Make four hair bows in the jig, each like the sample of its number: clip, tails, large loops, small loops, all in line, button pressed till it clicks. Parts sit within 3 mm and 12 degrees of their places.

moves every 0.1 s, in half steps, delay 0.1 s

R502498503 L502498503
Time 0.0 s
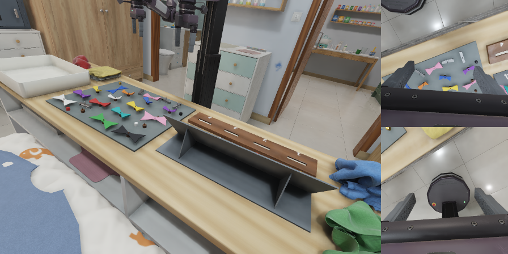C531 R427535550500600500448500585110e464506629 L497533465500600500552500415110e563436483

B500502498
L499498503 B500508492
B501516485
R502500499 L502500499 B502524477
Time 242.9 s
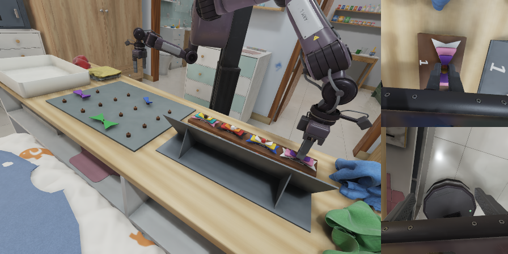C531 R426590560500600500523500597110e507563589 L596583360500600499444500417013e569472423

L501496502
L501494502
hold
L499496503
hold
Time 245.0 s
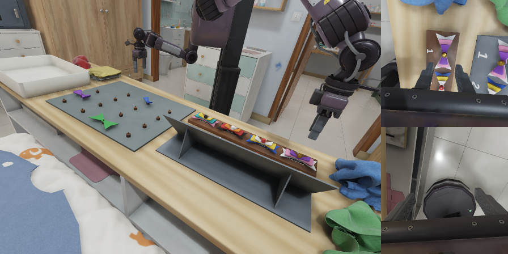C531 R426590560500600500523500597110e507563589 L596561360501600499444500417046e567459427

L499470503501500502540
L501488502500500500540
L501496502500500500540
hold
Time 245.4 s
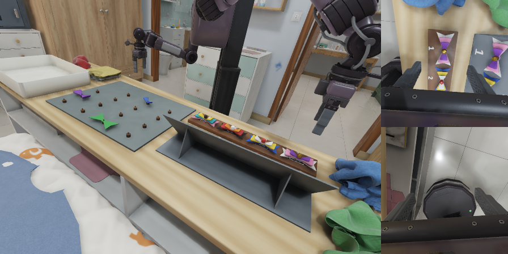C531 R426590560500600500523500597110e507563589 L596556360501600500444500417092e566455429

hold
hold
hold
hold
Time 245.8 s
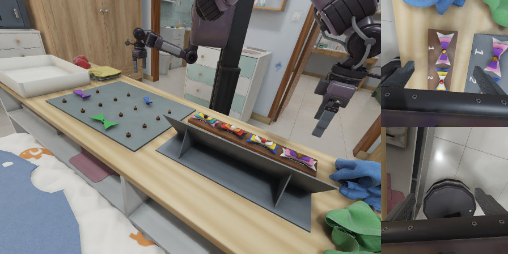C531 R426590560500600500523500597110e507563589 L596556360500600500444500417110e566455428

hold
hold
hold
hold
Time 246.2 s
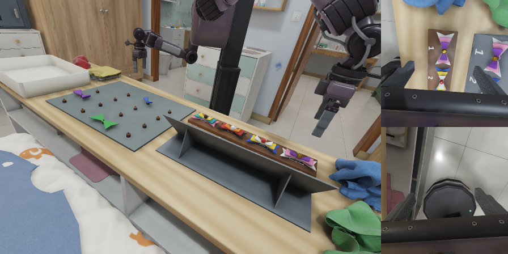C531 R426590560500600500523500597110e507563589 L596556360500600500444500417110e566455428

hold
